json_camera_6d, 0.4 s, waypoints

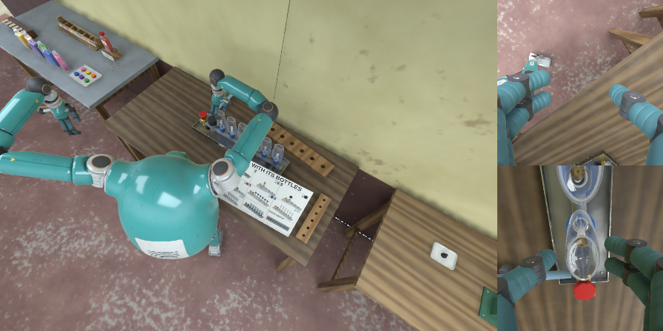R -151 -287 1309, -3 50 86, -58 70 -43, 46, tips 0 -32 146, 12 31 146, -12 32 146. L -790 -183 1111, -3 48 88, -21 -86 46, 56, tips 0 37 145, 12 -36 147, -12 -36 147. Base. Camera 1219, 3 -48 -88
{"right": {"position": [-0.151, -0.287, 1.309], "rotation": [0.816, 0.513, -0.269, -0.578, 0.697, -0.425], "gripper": 0.046, "thumb": [0.000, -0.032, 0.146], "index": [0.012, 0.031, 0.146], "middle": [-0.012, 0.032, 0.146]}, "left": {"position": [-0.790, -0.183, 1.111], "rotation": [-0.978, 0.170, -0.122, -0.207, -0.861, 0.464], "gripper": 0.056, "thumb": [0.000, 0.037, 0.145], "index": [0.012, -0.036, 0.147], "middle": [-0.012, -0.036, 0.147]}, "base": [0.000, 0.000, 0.000]}

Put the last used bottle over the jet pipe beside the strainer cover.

{"right": {"position": [-0.146, -0.296, 1.244], "rotation": [0.815, 0.512, -0.270, -0.578, 0.697, -0.425], "gripper": 0.099, "thumb": [0.000, -0.059, 0.145], "index": [0.012, 0.058, 0.146], "middle": [-0.012, 0.059, 0.146]}, "left": {"position": [-0.790, -0.183, 1.111], "rotation": [-0.978, 0.170, -0.122, -0.208, -0.861, 0.464], "gripper": 0.056, "thumb": [0.000, 0.037, 0.145], "index": [0.012, -0.036, 0.146], "middle": [-0.012, -0.036, 0.146]}, "base": [0.000, 0.000, 0.000]}
